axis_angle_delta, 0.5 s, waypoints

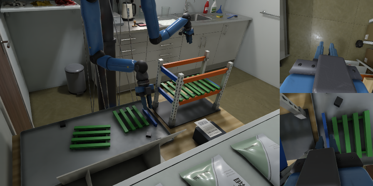R 513 -176 68, 45 -14 -88, -29 -96 0, 22. L 192 690 173, 10 37 -92, 95 -31 -2, 22. Base. Camera 1064 -825 730, -57 60 -56, 70 71 5

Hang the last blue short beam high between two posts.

right position: 0.2 -0.1 -4.2; rotation: 0.85 0.53 -0.06 0.4
left position: 0.0 0.0 0.0
base: 0.0 0.0 0.0
